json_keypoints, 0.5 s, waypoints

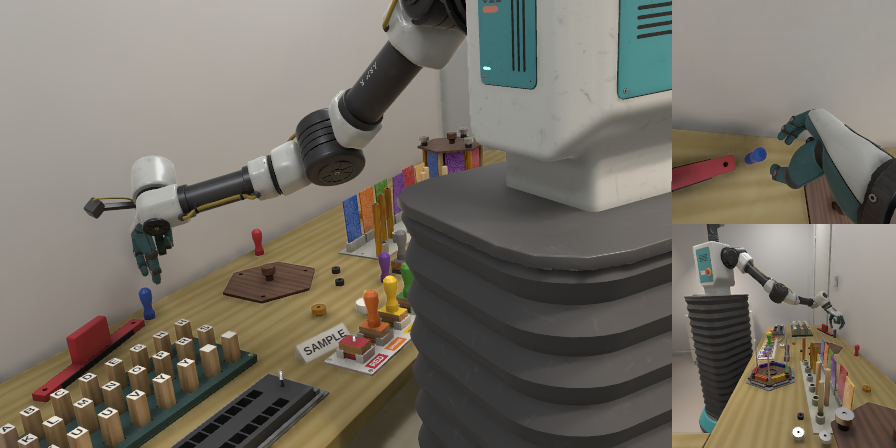R 358 -709 84, 0 0 -100, 6 -100 0, 39, tips 14 20 124, 24 74 125, 6 74 125, -10 40 66, -22 39 59. Base. Camera 500 546 546, -37 -87 -32, -90 42 -10
{"arm": {"points": [358.2, -708.7, 204.1, 356.1, -679.5, 84.1, 359.6, -738.3, 84.2], "thumb": [14.4, 19.8, 124.0], "index": [23.6, 73.6, 125.2], "middle": [6.5, 73.7, 125.1], "ring": [-9.8, 40.0, 66.0], "little": [-21.6, 39.4, 59.2]}, "base": [0.0, 0.0, 0.000]}

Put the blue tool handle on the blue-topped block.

{"arm": {"points": [378.5, -697.5, 174.7, 376.5, -668.5, 54.6, 380.2, -727.3, 54.8], "thumb": [14.0, 19.0, 124.2], "index": [23.5, 74.5, 125.4], "middle": [6.5, 74.3, 125.8], "ring": [-9.9, 39.9, 65.9], "little": [-21.4, 39.5, 59.2]}, "base": [0.0, 0.1, 0.000]}
